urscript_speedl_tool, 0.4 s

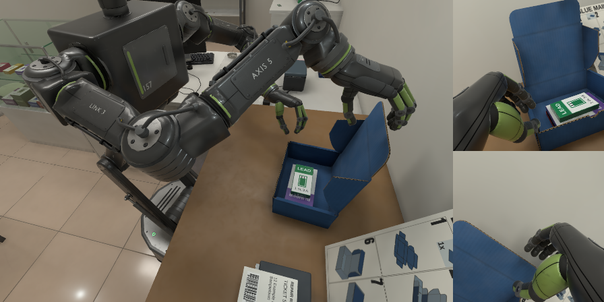R 269 286 351, 28 96 -11, 90 -30 -33, 50, tips 15 14 125, 21 79 126, 4 78 126, -12 79 122, -27 80 109. L 185 486 554, 12 80 -59, -87 37 32, 16, tips 15 -32 124, 21 -62 126, 4 -63 125, -13 -62 122, -28 -65 109. Base. Camera 609, -4 72 69, 100 6 0

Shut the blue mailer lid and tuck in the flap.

speedl(in_tool([0.002, 0.073, 0.039, -0.01, -0.01, 0.02]), a=5) # right
rq_move(168) # right
set_thumb([0.000, 0.016, -0.002]) # right
set_index([0.000, -0.013, -0.001]) # right
set_middle([0.000, -0.008, -0.001]) # right
set_ring([0.000, -0.002, 0.000]) # right
set_little([0.000, 0.000, 0.000]) # right
speedl(in_tool([-0.005, 0.001, 0.006, 0.00, 0.00, 0.00]), a=5) # left
rq_move(249) # left
set_thumb([0.000, -0.009, -0.002]) # left
set_index([0.000, 0.011, 0.000]) # left
set_middle([0.000, 0.005, -0.001]) # left
set_ring([0.000, 0.003, 0.000]) # left
set_little([0.000, 0.007, 0.000]) # left
set_base([0.000, 0.000, 0.000])
